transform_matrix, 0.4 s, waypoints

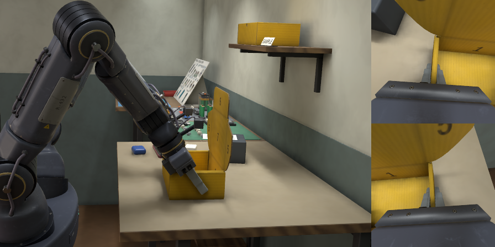R 494 -82 32, 59 -1 -81, -2 -100 0, 9. L 496 133 22, 56 -1 -83, -1 -100 0, 9. Base. Camera 287 -1143 404, 15 97 -19, 99 -14 3
right matrix: 0.810 -0.015 0.586 0.494 -0.013 -1.000 -0.009 -0.082 0.586 0.000 -0.810 0.032; gripper: 0.009
left matrix: 0.831 -0.009 0.556 0.496 -0.005 -1.000 -0.007 0.133 0.556 0.003 -0.831 0.022; gripper: 0.009
base: 0.000 0.000 0.000

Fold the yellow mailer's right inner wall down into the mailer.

right matrix: 0.810 -0.024 0.585 0.495 -0.019 -1.000 -0.014 -0.086 0.586 0.000 -0.811 0.017; gripper: 0.007
left matrix: 0.814 0.002 0.581 0.498 0.003 -1.000 -0.001 0.135 0.581 0.002 -0.814 0.015; gripper: 0.004
